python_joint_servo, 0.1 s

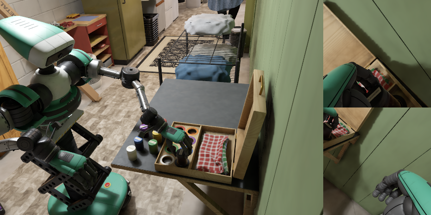R joints 95 109 -77 132 -99 53 -157, 426 -374 200, 14 2 -99, 99 9 14, 35, tips 15 22 124, 21 71 125, 4 72 125, -13 72 122, -27 73 109. L joints 86 11 -89 70 29 -51 66, 685 -69 76, 31 -6 -95, -92 23 -32, 39, tips 14 -14 124, 21 -69 125, 4 -68 125, -12 -63 122, -28 -66 110. Torso joints 216. Base. Camera 881 -825 837, -28 79 -55, 96 28 -8
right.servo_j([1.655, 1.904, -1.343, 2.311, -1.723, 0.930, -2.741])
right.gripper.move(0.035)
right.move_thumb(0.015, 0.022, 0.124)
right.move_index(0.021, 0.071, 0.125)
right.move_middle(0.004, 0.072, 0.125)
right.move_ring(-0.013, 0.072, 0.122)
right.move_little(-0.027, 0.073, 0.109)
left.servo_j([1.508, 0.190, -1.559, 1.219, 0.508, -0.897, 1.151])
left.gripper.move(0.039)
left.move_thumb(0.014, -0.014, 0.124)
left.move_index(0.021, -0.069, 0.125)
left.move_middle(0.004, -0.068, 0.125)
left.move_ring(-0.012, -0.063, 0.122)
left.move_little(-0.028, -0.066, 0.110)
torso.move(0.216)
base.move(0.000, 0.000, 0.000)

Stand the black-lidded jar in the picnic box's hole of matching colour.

right.move_index(0.021, 0.072, 0.125)
right.move_ring(-0.012, 0.071, 0.122)
left.servo_j([1.501, 0.189, -1.560, 1.219, 0.500, -0.895, 1.156])
left.gripper.move(0.024)
left.move_thumb(0.015, -0.028, 0.122)
left.move_index(0.020, -0.061, 0.124)
left.move_middle(0.004, -0.064, 0.124)
